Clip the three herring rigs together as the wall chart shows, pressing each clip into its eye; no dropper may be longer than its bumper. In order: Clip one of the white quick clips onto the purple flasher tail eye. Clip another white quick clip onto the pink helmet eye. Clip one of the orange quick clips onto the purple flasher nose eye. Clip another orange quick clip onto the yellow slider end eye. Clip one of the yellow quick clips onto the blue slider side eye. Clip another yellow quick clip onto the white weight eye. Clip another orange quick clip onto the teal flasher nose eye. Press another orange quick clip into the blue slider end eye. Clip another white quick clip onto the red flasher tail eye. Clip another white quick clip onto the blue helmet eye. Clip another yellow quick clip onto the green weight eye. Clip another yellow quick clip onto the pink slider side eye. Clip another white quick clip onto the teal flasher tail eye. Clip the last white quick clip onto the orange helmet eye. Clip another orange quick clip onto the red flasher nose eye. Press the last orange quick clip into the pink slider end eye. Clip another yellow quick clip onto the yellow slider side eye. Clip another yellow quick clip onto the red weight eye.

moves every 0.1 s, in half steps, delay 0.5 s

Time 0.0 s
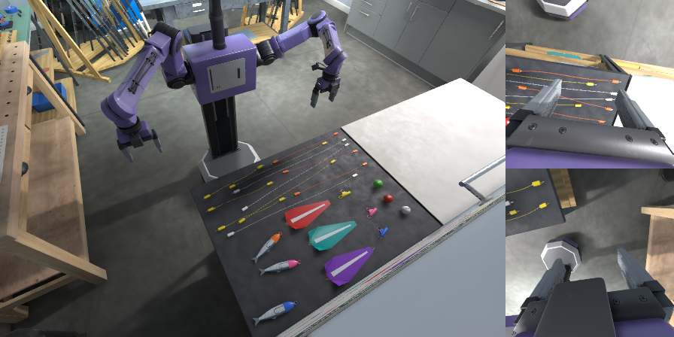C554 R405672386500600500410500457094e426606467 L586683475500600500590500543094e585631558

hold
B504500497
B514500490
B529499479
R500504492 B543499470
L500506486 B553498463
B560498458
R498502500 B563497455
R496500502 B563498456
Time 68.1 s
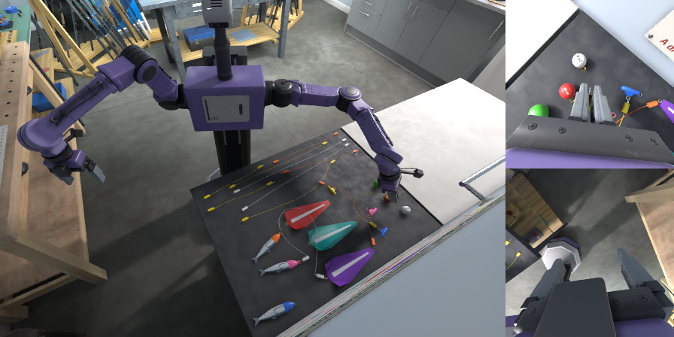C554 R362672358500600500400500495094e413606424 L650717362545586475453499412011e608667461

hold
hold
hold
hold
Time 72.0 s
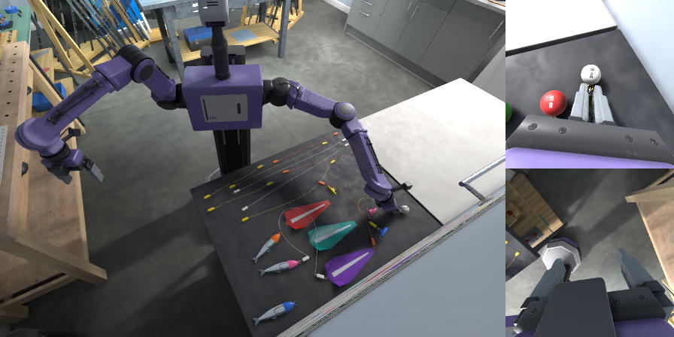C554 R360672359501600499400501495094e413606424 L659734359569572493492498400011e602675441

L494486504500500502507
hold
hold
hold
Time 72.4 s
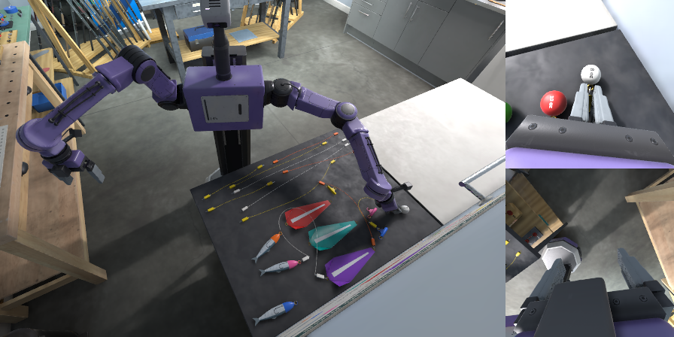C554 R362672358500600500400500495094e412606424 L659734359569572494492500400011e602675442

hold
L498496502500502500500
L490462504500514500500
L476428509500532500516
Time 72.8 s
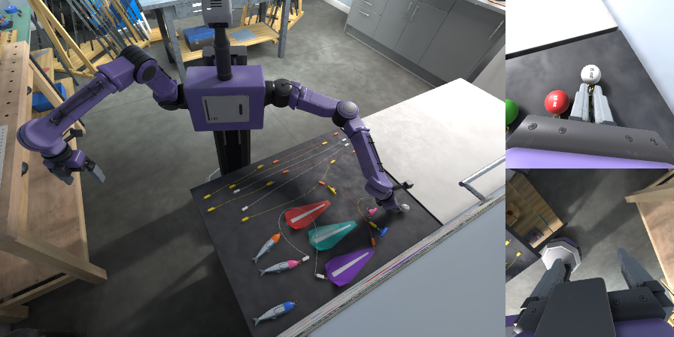C554 R362671358500600500400500495094e413606424 L658732360568573494492500400017e603673443

L445408523500560502500
L407408540502584504500
L373426553502600504500
L350446560502608504500
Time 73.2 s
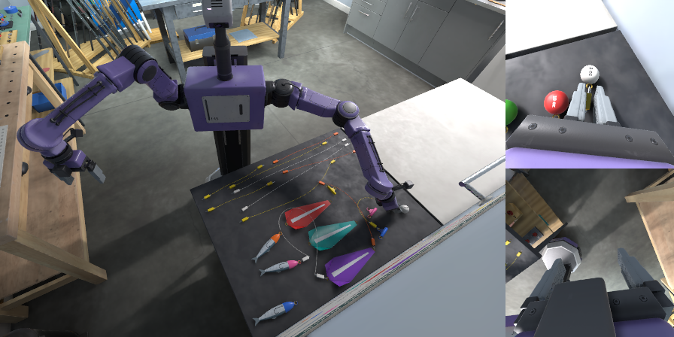C554 R362671358500600500400500495094e412606424 L658732360568573494491500400018e603673443

Re498500500 L338466564504612504500e490470666
L334480564504612504500
L334488564504614504500
L334490564504614504500
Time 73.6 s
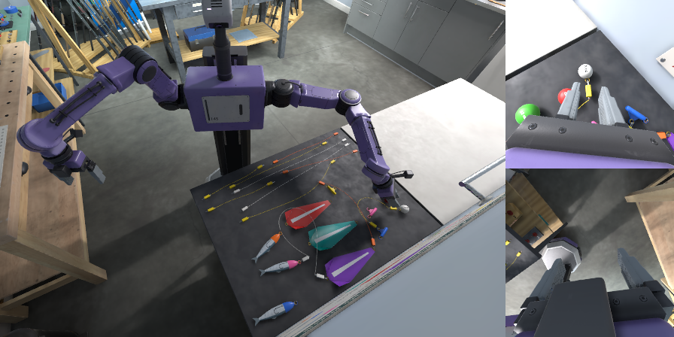C554 R362671358500600500400500495094e412606424 L649719363562574474461500408034e607669457

L334490564504614502500
L334490564504612502500
L334490564504614502500e477498553
Re504502498 L334490564504614502500e483500534
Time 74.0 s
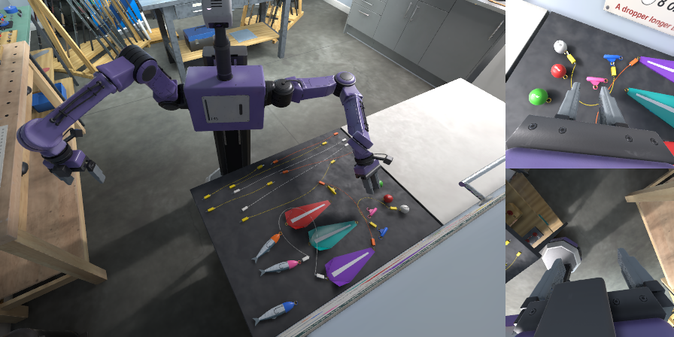C554 R362671358500600500400500495094e412606424 L625713373536576446416501445034e607664484

L334492564504614502500e494502514
L334492564504614500500e502502492
Re500502500 L332490564504614500500e513504472
L334492564504614500500e521502453
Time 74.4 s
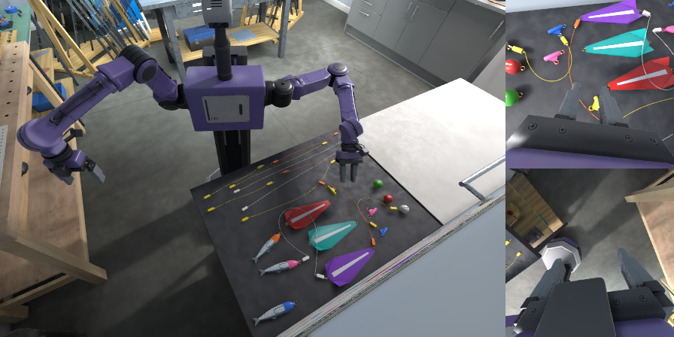C554 R362671358500600500400500495094e412606424 L600712383500578437400501502034e602663500

L346492562504606500500
L363494557502596498500
L393494543502572498500
L425496532502548500500
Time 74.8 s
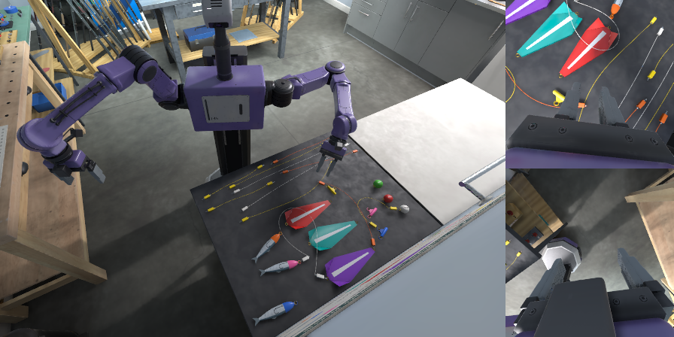C554 R362672358500600500400500495094e413606424 L575710392466579450418501558034e600663504

L458498519502526500500
hold
L492500504
hold
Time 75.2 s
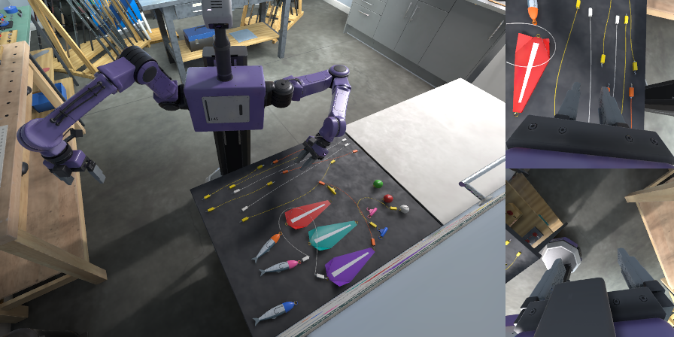C554 R362672358500600500400500495094e413607424 L551709401446581476461501592034e604663496

L498500500
hold
B500500501
B500500510
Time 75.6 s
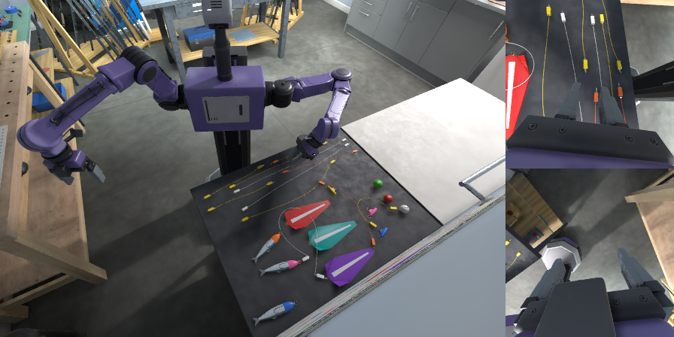C554 R362672358500600500400500495094e413607424 L544709404443581486475500597034e606664491

B500500525
L502500500 B500500536
R504498498 B500500532
B500500517
R498500502
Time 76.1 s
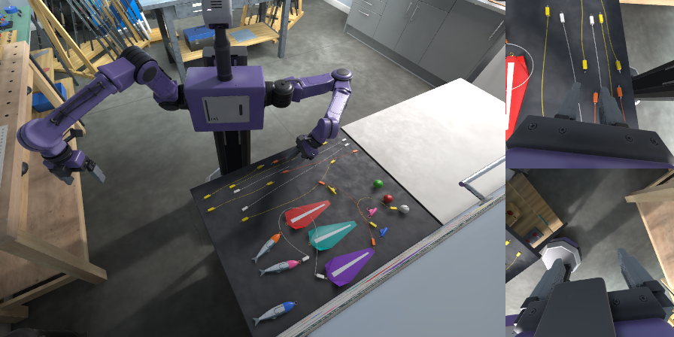C554 R362672358500600500400500495094e413607424 L544709404443581486476500597034e606664490

R494502502
hold
hold
hold
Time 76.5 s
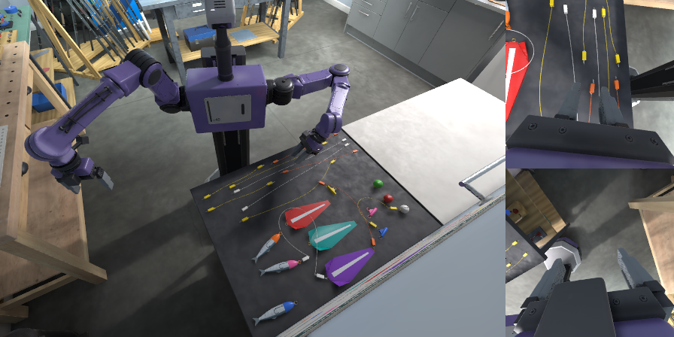C554 R373671349500600500401500487094e418607419 L550709410444581481468500595034e605664501

hold
hold
L496516504
L492538508
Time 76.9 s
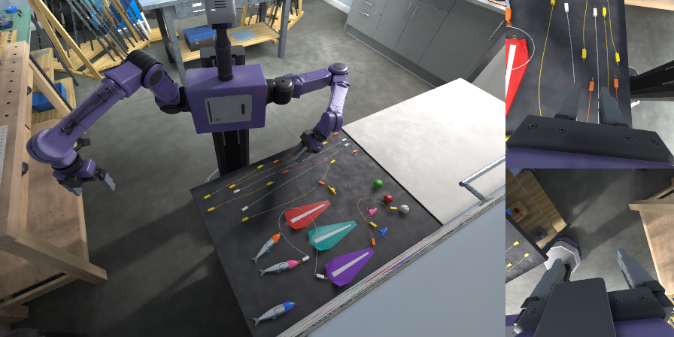C554 R373672348500600500401500486094e418607419 L550709411445581481467500594034e605664502

L488570514
L484590516
L486586516
L490570512
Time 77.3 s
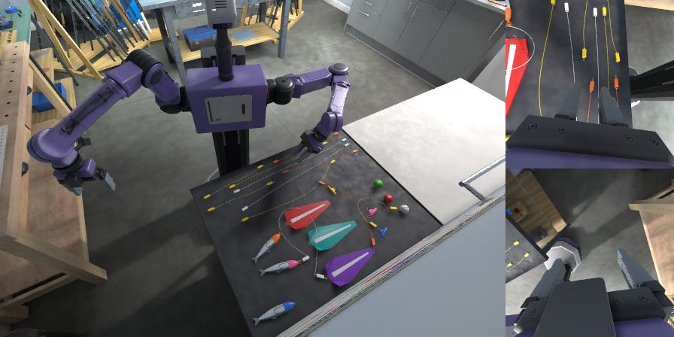C554 R374671349500600500401500487094e418606419 L551709411445581481467500594034e605664502

L496542506
hold
hold
hold
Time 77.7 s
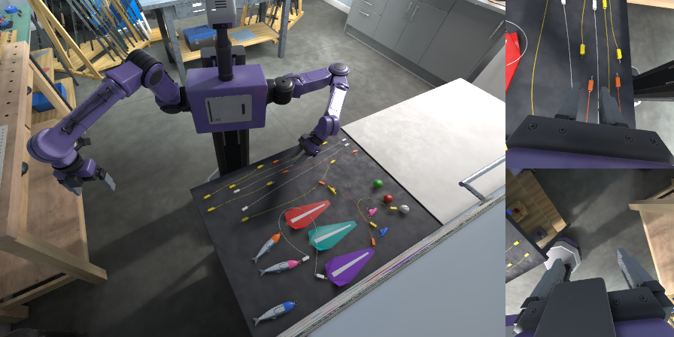C554 R374671349500600500401500487094e418607419 L549717412444581481467500595034e604664502

hold
L480508493500500500489
L462518487498498500500
L446528483
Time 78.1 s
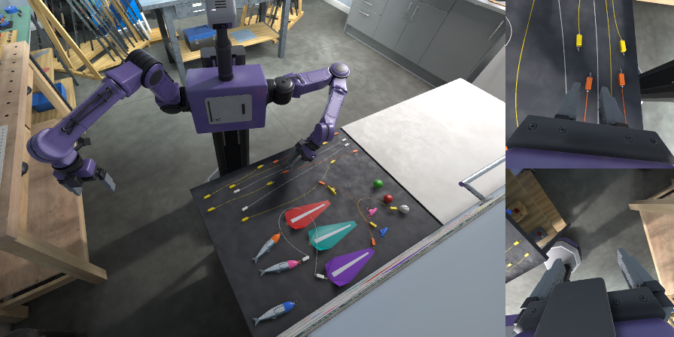C554 R374671349500600500401500487094e418606419 L548726414444581481467500595034e605664502

L444534481
L458534487
L476530493
L490520498500498500500
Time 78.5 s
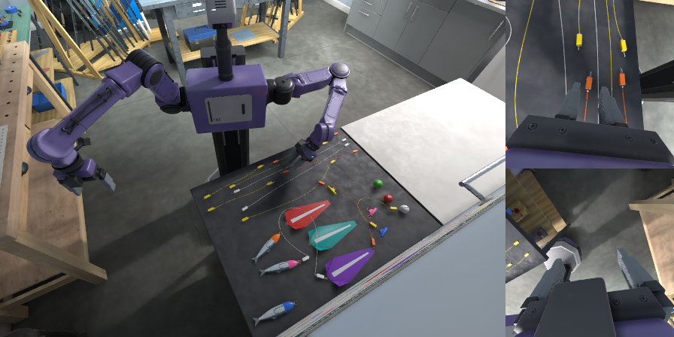C554 R374671349500600500401500487094e418606419 L548727414445581481467500594022e605664502

L498510500500498500477
hold
hold
hold
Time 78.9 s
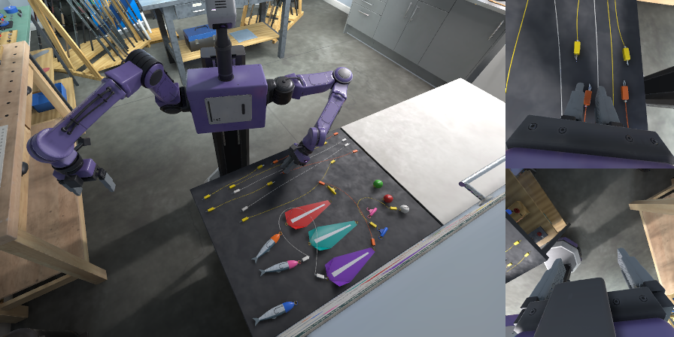C554 R374672348500600500401500487094e418606419 L540731411445581480467500594023e607666494

L500498500
L500482498
L502460496
L512420488500494500500
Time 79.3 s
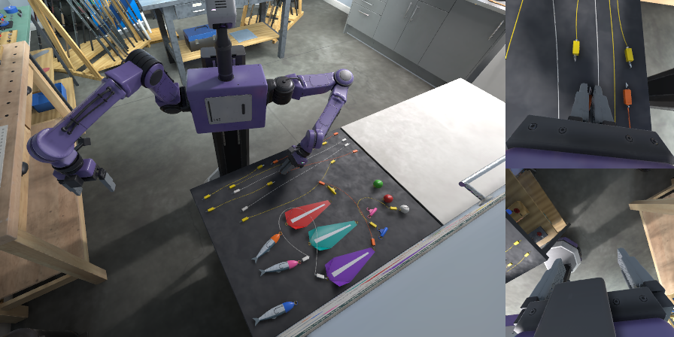C554 R374671349500600500401500487094e418606419 L538734410445581480466500594011e608666492

L527386479500490500500e493490524
Re500496498 L555372457500484500500e496490516
L582376440500482500500
L606398421500480500500
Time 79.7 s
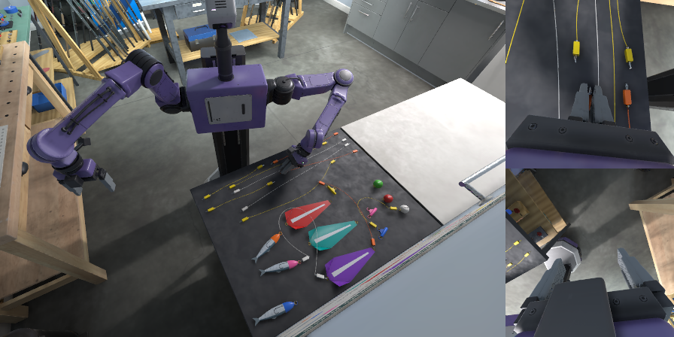C554 R374671348500600500401500487094e418607419 L539733410445581480466500594011e608666493

L624418407500478502500
L635444397500478502500
L641462394500478500500
L645478392500478500500
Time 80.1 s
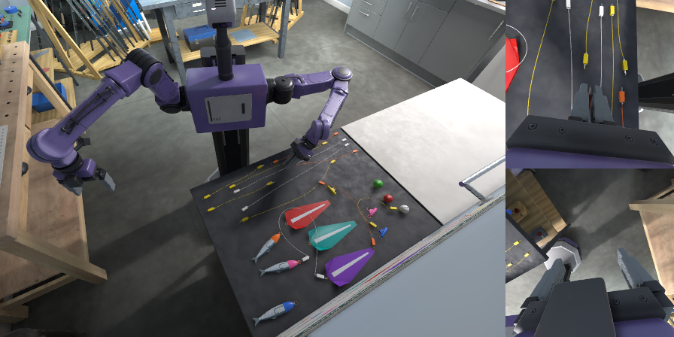C554 R374671349500600500401500487094e418606419 L544716406447581476460501592011e607665496

L647490392500478498500
L647504390500478498500
L647514390498478498500e502508410
L645526392498478498500e498512404
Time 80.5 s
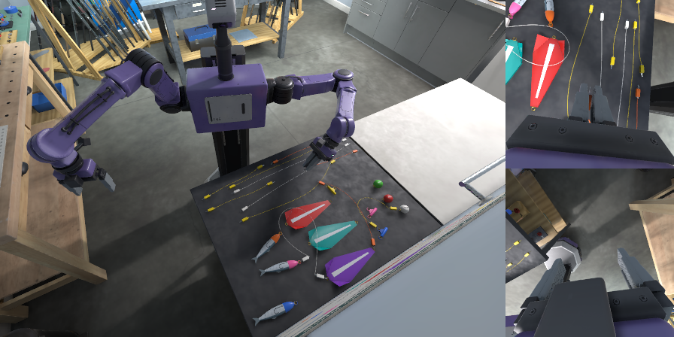C554 R374671348500600500401500487094e418606419 L562704392449581471451500587011e608665492

Re498506502 L643542396498476498500e491518400
L635566401498476498500
L620592411500476498500
L592614432500478498500
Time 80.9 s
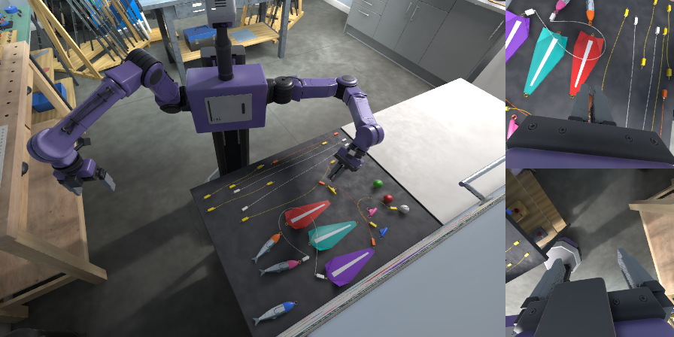C554 R374671349500600500401500487094e418606419 L585702376452581466441499581011e609666480

L563622456500482498500
L535606477498486498500
L516580490
L506548498
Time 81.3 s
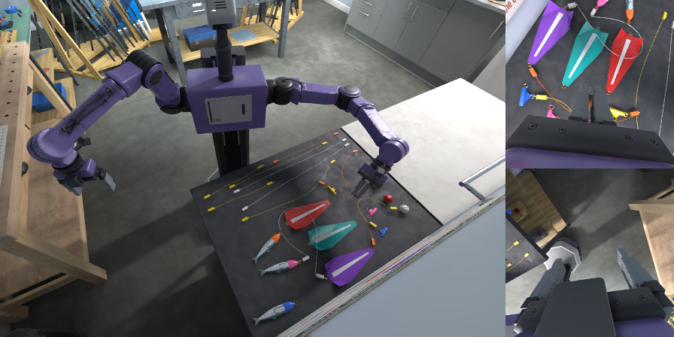C554 R374671349500600500401500487094e418607419 L606709360456581460432500574011e609668464

L502526500500498498500
hold
hold
hold
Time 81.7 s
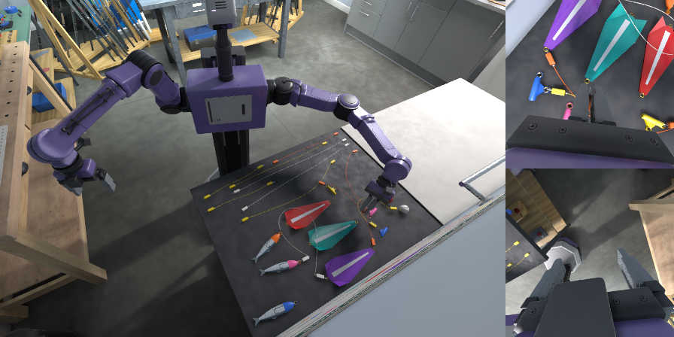C554 R374672348500600500401500487094e418607419 L616726352460581456426500567011e606672454

hold
L496500496
L492502492
L488504486
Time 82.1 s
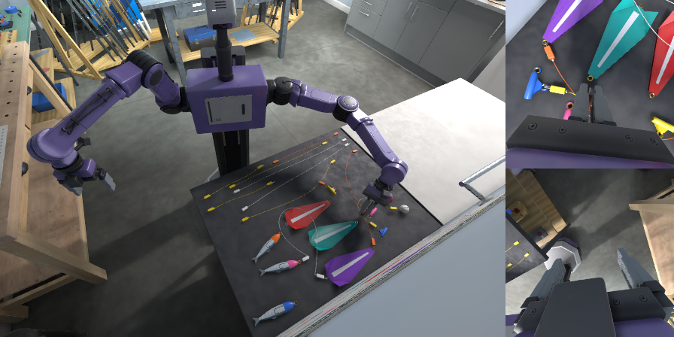C554 R374671348500600500401500487094e418607419 L617730352461581456425500566011e606674453

L486506484
L486506482
L486508484
L490512488
L492518494
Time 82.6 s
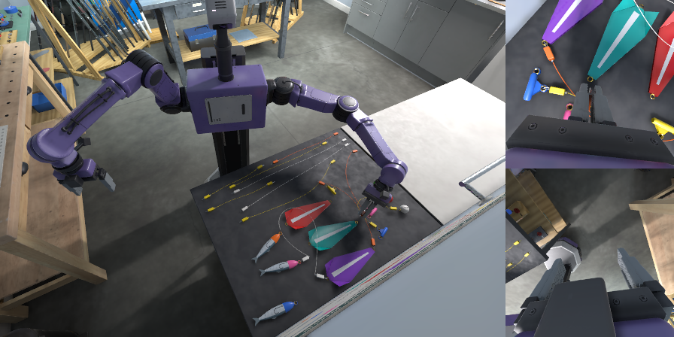C554 R374671349500600500401500487094e418607419 L616730352461581456425500566011e605674453

L496522496
L500524498
L502526498
L502532498
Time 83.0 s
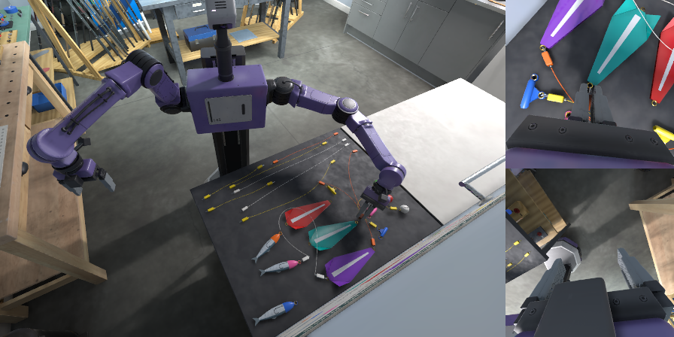C554 R374671348500600500401500487094e418607419 L614732349461581456425500566011e605675450

L502538498
L502544496
hold
L502546496
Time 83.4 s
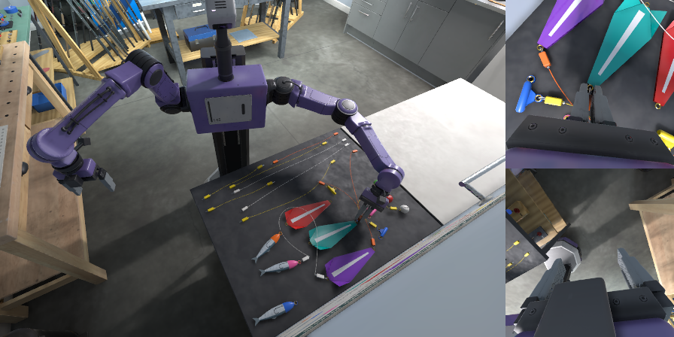C554 R374671349500600500401500487094e418607419 L613734348461580455425500566011e604675449

hold
hold
hold
hold
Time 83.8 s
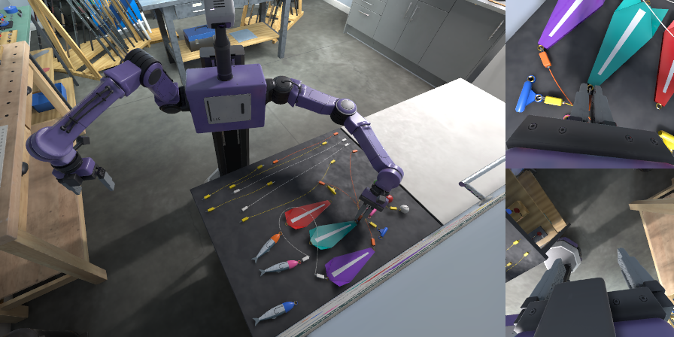C554 R373671349500600499401500487094e418607419 L614734348461580454425501566011e604676449

hold
hold
hold
hold
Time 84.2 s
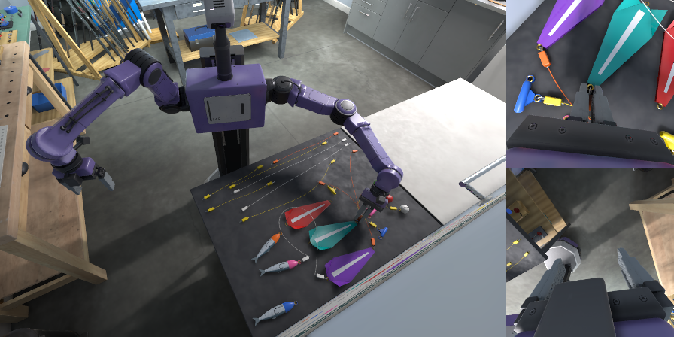C554 R373671350500600499401500487094e418607419 L613735348461580454425501566011e604676448

hold
L502514498
L500492500
L500488500
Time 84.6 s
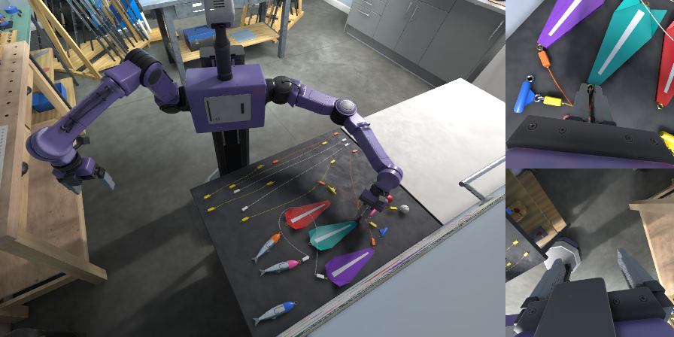C554 R373671350500600499401500487094e418607419 L613735348461580454425501566011e604676448

L500490500502500498510
L498490502500500500507
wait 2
L502494502500498500500
L504464510500484500500
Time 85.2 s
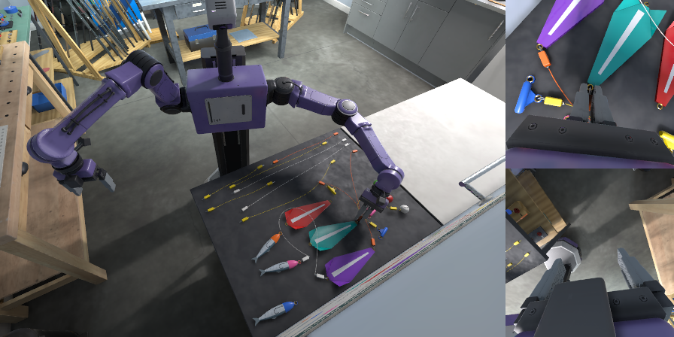C554 R374672348500600500401500487094e418607419 L614734348461581456425500566011e604676449

L507430528500464500516
L512418568500434500500
L517426608500410500500
L522448641500390500500
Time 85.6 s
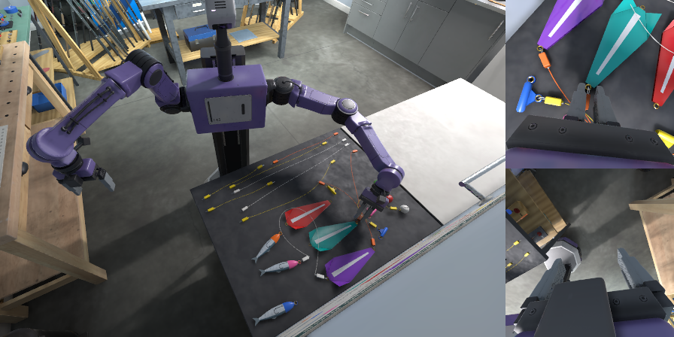C554 R374671349500600500401500487094e418607419 L613733348461581456425500566018e604675450

L522466661498380502500e491458698
L522480669498376502500e473454681
L524490675498374502500
L526494675498372500500
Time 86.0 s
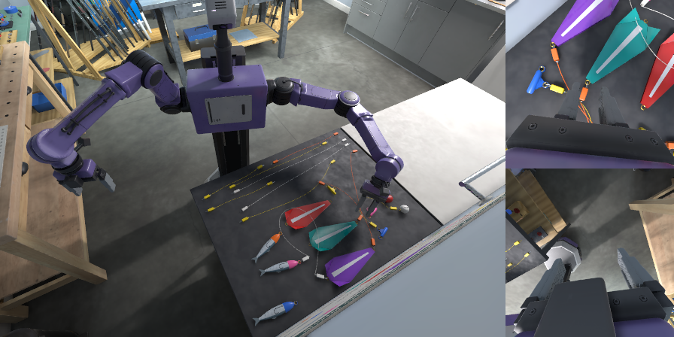C554 R374672348500600500401500487094e418607419 L615724354472582449413501549034e607672459

L528498675498370500500
L530500677500370500500
L532500677500370500500e462470563
L534502679500368500500e467468549
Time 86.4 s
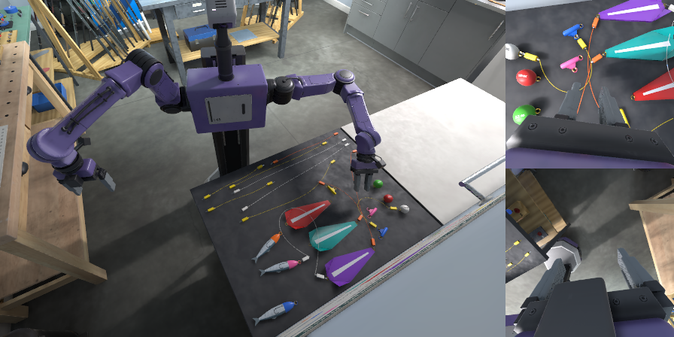C554 R374671349500600500401500487094e418606419 L619719378508581442401500487034e608665490

L534504679502368498500e473466537
L530518665502376498500e484474518
L524532645504388498500e496482502
L517542604502412500500
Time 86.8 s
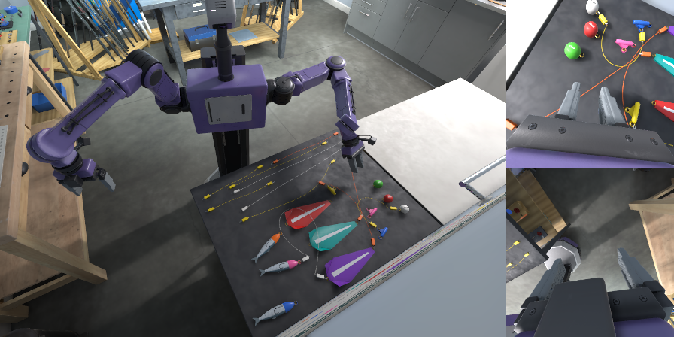C554 R374671349500600500401500487094e418607419 L622718402538581456425500434034e601660509

L510546566504438500500
L505536532502464500500
L504522512
hold
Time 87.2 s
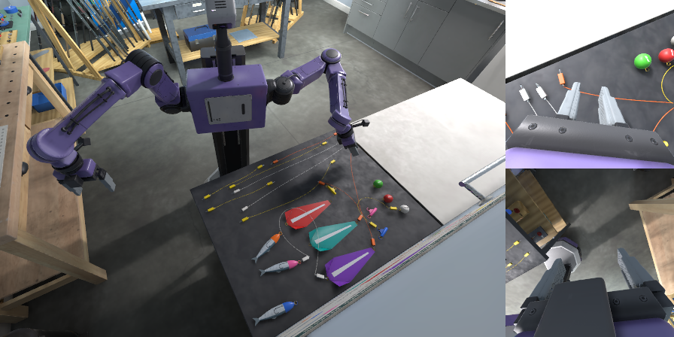C554 R374671349500600500401500487094e418607419 L627719432558581494491499400034e596655516

L500504502
hold
hold
L522508505502498500489
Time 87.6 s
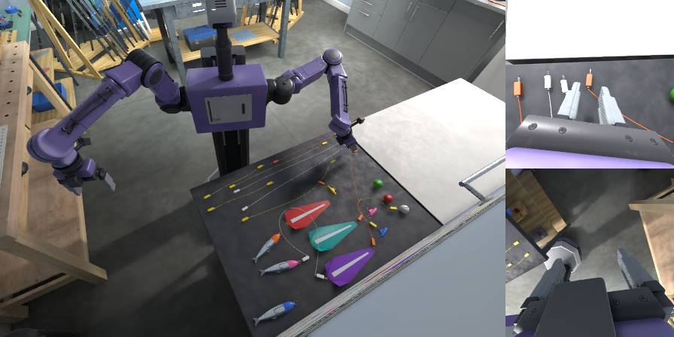C554 R374671348500600500401500487094e418606419 L629726442557581514524499403034e597655515

L542518509
L558528513502496500500
L560534514500496500500
L546534511
L528532507
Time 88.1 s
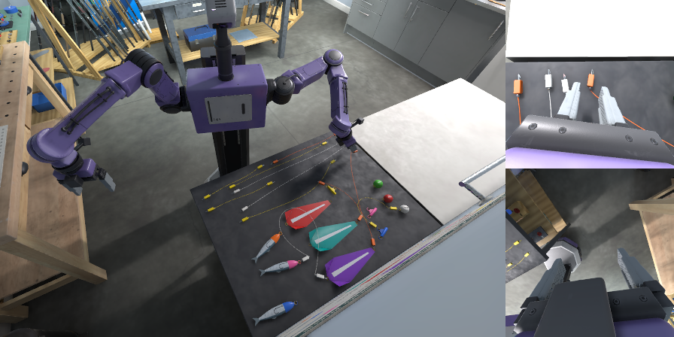C554 R374671349500600500401500487094e418606419 L629726443557581515526500403034e598655514

hold
L502512500500500500477
hold
hold
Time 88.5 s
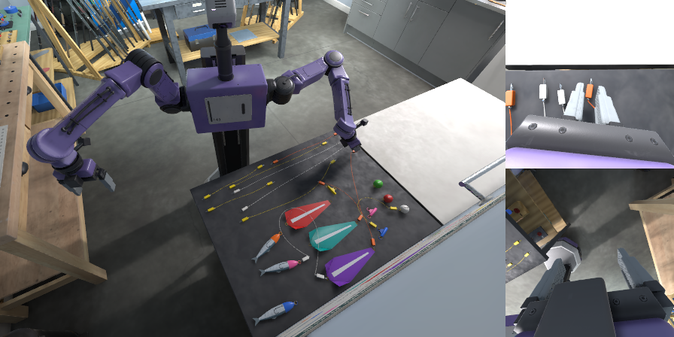C554 R374671349500600500401500487094e418606419 L636730444556581517528501404023e598656513

hold
L500498502
L500482500
L500462496e494488508
